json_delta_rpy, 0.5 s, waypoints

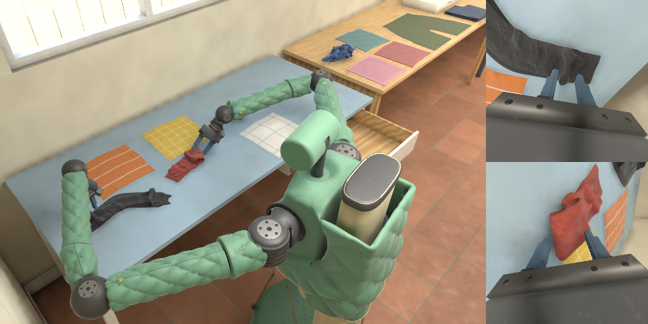R 725 -97 840, 22 67 -71, 22 67 70, 65. L 779 468 871, 0 0 -100, -7 100 0, 34. Base. Camera -353 895 2031, 48 -58 -66, -78 -63 -1

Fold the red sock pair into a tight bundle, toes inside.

{"right": {"position": {"x": 2.5, "y": 8.7, "z": -2.2}, "rotation": {"roll": 0.2, "pitch": 0.1, "yaw": 0.0}, "grip": 0.40}, "left": {"position": {"x": -0.1, "y": 0.1, "z": -0.1}}}
